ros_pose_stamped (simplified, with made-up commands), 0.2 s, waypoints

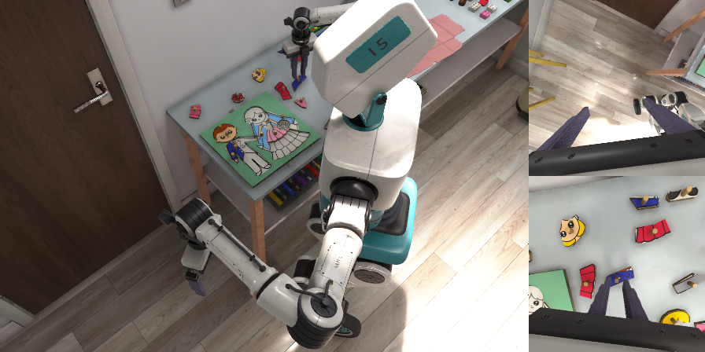R 346 -525 51, 0 0 -100, -76 -65 0, 27. L 349 405 267, 0 0 -100, 0 -100 0, 128. Base. Camera 84 754 1304, 17 -52 -84, -96 -28 -2
right_pose: {position: {x: 0.3459, y: -0.5252, z: 0.0511}, orientation: {x: -0.908, y: 0.419, z: -0.001, w: 0.002}}
right_gripper: {position: 0.0271}
left_pose: {position: {x: 0.3490, y: 0.4045, z: 0.2666}, orientation: {x: 1.000, y: 0.000, z: 0.000, w: 0.000}}
left_gripper: {position: 0.1280}
base: {forward: 0.0000, left: 0.0000, turn_left: 0.000}

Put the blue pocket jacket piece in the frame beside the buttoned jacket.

right_pose: {position: {x: 0.3463, y: -0.5254, z: 0.0483}, orientation: {x: -0.908, y: 0.419, z: -0.002, w: 0.000}}
left_pose: {position: {x: 0.3490, y: 0.4045, z: 0.2665}, orientation: {x: 1.000, y: 0.000, z: 0.000, w: 0.000}}
base: {forward: 0.0002, left: 0.0002, turn_left: -0.001}
